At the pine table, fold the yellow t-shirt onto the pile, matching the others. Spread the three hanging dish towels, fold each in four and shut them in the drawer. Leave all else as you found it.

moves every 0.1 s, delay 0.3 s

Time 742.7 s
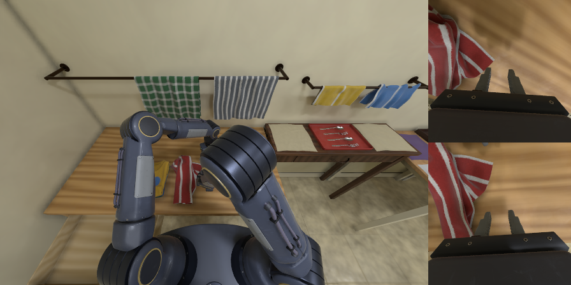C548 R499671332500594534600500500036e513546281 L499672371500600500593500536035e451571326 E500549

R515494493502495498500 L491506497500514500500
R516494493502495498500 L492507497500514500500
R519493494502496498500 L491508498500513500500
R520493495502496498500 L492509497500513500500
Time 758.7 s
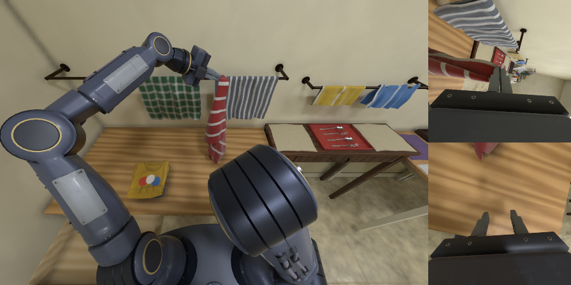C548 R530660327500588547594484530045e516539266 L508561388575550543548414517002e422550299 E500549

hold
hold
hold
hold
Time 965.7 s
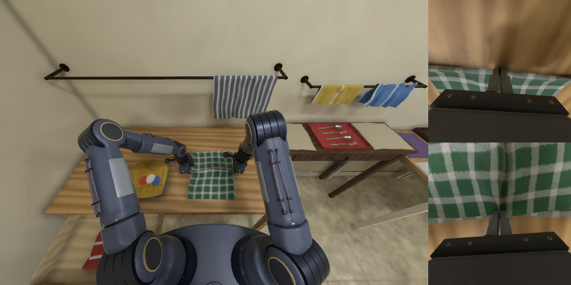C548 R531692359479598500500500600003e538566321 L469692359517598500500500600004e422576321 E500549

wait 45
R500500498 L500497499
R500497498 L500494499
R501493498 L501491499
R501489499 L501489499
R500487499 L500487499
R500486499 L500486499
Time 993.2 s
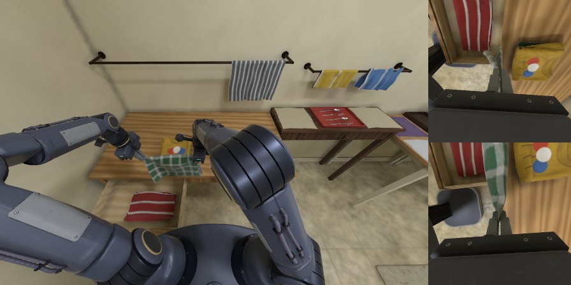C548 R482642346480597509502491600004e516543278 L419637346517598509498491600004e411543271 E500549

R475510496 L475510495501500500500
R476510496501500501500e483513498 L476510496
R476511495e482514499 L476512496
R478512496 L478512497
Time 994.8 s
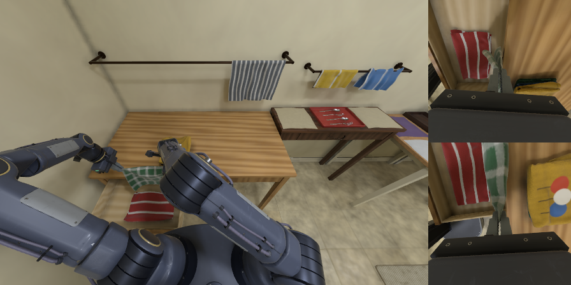C548 R448664344480597510502490599004e493564282 L385659344517598511499489599004e396558277 E500549

R498526499 L497526498
R500525498 L499524497
R500521495 L500521496
R500516489 L500516489
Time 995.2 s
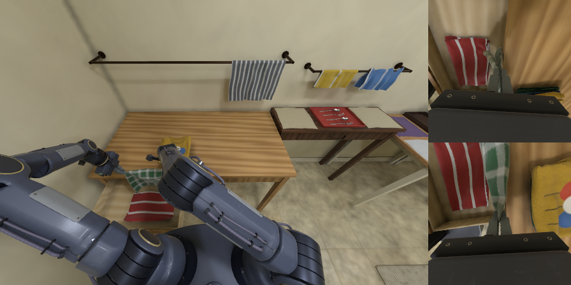C548 R444674346479597510502490599004e489572285 L381670346517598511499490599004e391565281 E500549

R501513482501500500500 L501512481
R501510475502500500500 L501508474501500500500
R501508472 L501508471502500500500
R501509473e493499484 L501510471
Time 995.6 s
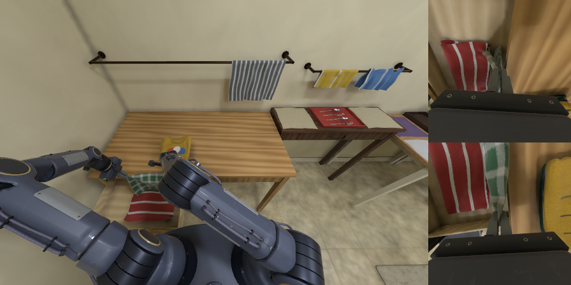C548 R443685344479597510502490599004e487577287 L381681344517598511498490599004e388570282 E500549

R501511476501500500500 L501511475
R501513478 L501513478
R501514480 L501515478
R501515481 L500516479501499500500
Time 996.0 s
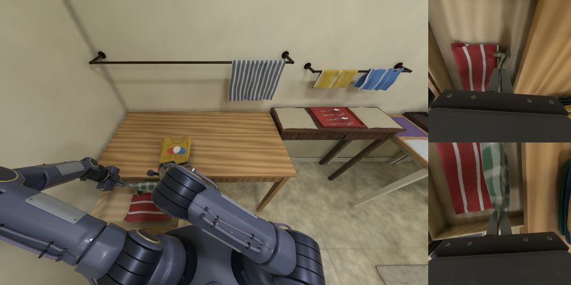C548 R443690334479597512502488599004e485576282 L380685334517598512498488599004e387569277 E500549

R501516482501501500500 L500517479
R501516482 L501518480501500500500e491511490
R501516482 L501518480e491512490
R501515483 L501517481
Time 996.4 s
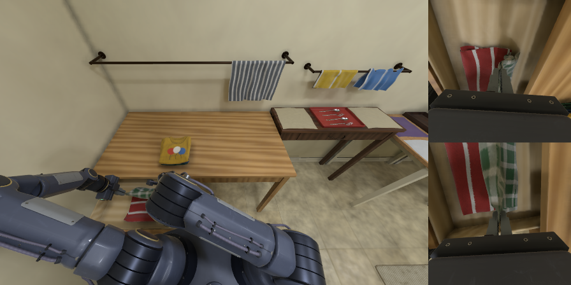C548 R443696326479597513502488599004e483577278 L380692325517598513498487599004e385570274 E500549

R501515484 L501518481
R501515485 L501518481
R500515484 L501519481
R501515485 L501518482
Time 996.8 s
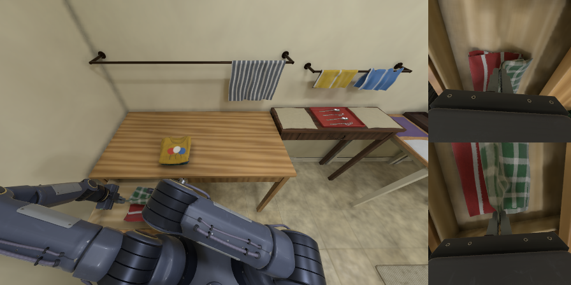C548 R443702319480597513503487599004e481580276 L381699317517598514498486599004e382574271 E500549

R501515485 L500519483
R501513487 L500517484
R501512489 L500515486
R501509491 L501511489
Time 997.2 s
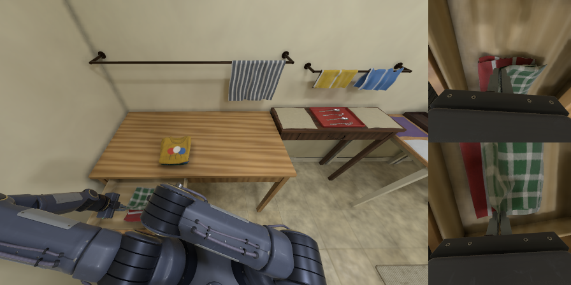C548 R443709313480597514503487599004e479584275 L381707310517598514498486599004e379579269 E500549

R501506494 L501508493
L501504496
hold
hold
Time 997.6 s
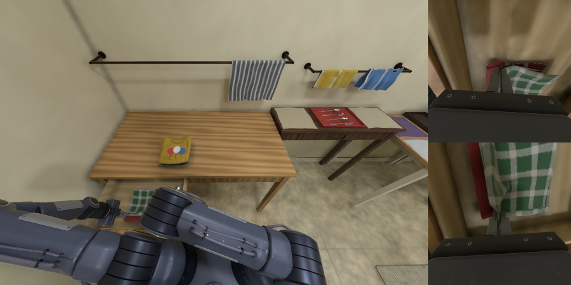C548 R443714309480597514503487599004e478587275 L380713305517598514498487599004e376584267 E500549

hold
R500499499501500500510 L501498499500500500506
R500499498501500500516 L501498499500500500516
hold
R501499497500500501515 L501498498
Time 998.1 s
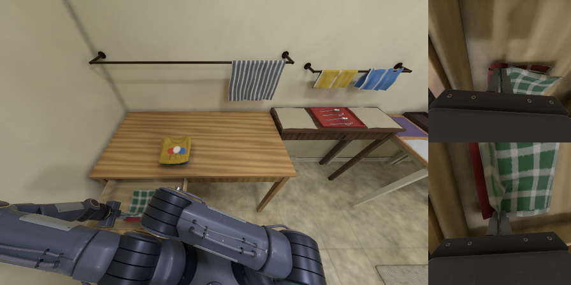C548 R443715308480597513503487599004e478587275 L380715303517598514498487599004e376585267 E500549

R501496494499500501500 L501497497
R501493492499500500500 L501495495499500500506
R501492490498499500500 L501493495
R501492490 L501492496498500500500
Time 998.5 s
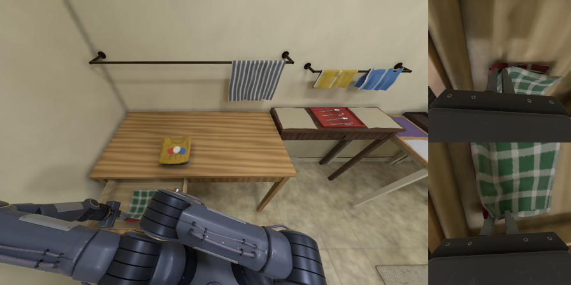C548 R443715307479597514503486599021e478587274 L380715303517598513498487599015e376585266 E500549

R501491492498500500500 L501492497
R501491493 L500492498498501501500
R501490494498499500500e501494493 L500491498
R501490495498499500500e501494494 L501490500498501500500
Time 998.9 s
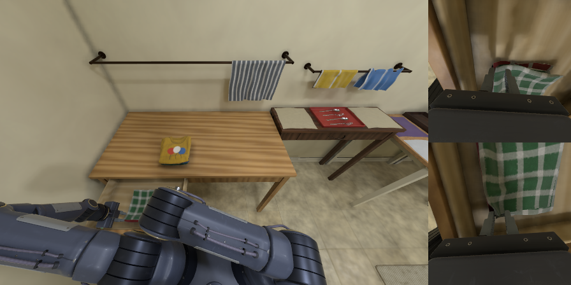C548 R443712304479597512502488599021e478584274 L381713302518598512498488599021e377582266 E500549

R501490496498500500500 L501488500498500500500
R501489496498500500500 L501488500497500500500
R501489497498499500500 L501487500
R501488498498499500503 L501486500498500500500
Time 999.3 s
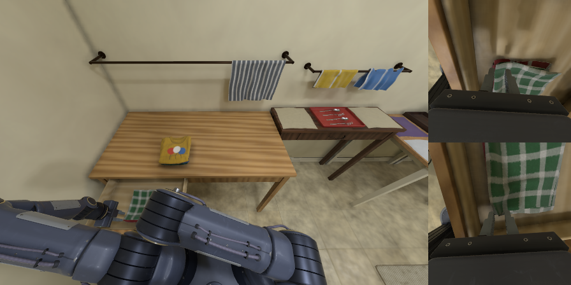C548 R443708302479597509502491600021e479581271 L380709301517598509499491600021e378579267 E500549

R501487500 L501485501
R501485503 L501484503500500500503
R502481506502501500500 L502480506502500500500e505489491
R502476508 L503476507503500500505
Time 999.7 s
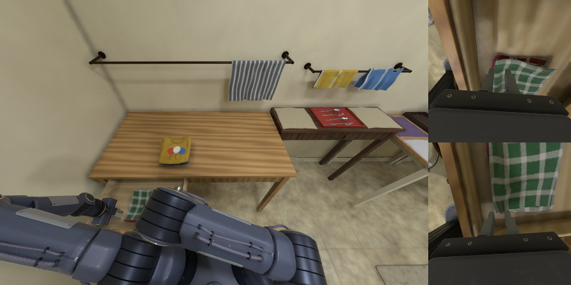C548 R443704301479598506501494600021e481577271 L380704301517598506499494600021e381575268 E500549

R504472509503501500500 L504472508503500500500
R505470511503500500504 L505470509503500500500
R506470512503500500500 L506470510503500500500
R506471512503501500500 L506471511503499500504
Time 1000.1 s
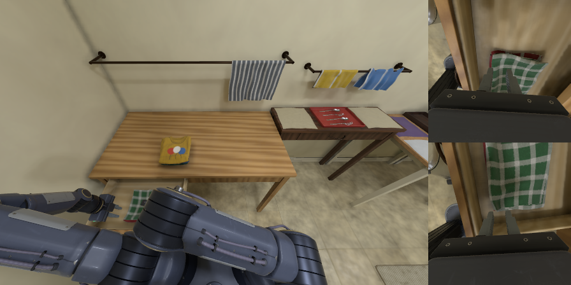C548 R444697303479598507502493600024e483572268 L381697304517598508499492600026e384569266 E500549

R507473512503501500500e507487488 L507473511503499500500
R507473512503501500503 L508473512503499500500
R509474512504501500500 L509473512504499500500
R510475513505501500500 L510474512504500499500
